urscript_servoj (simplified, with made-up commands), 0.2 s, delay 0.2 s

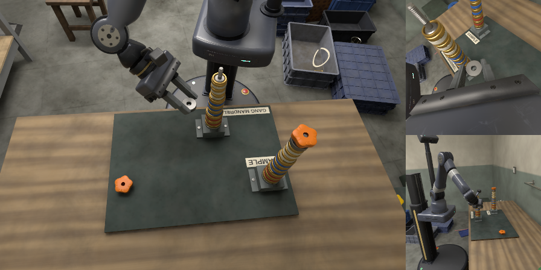R joints 29 39 93 -132 -75 -134, 471 -49 174, 14 74 -65, 98 -18 1, 37. Torso joints 510. Base. Camera 820 31 674, -47 -5 -88, -18 98 4
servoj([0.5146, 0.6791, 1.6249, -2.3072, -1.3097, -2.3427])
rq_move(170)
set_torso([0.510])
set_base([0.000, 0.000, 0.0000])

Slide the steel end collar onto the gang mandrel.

servoj([0.5312, 0.4356, 1.6721, -2.3064, -1.4048, -2.1504])
rq_move(193)
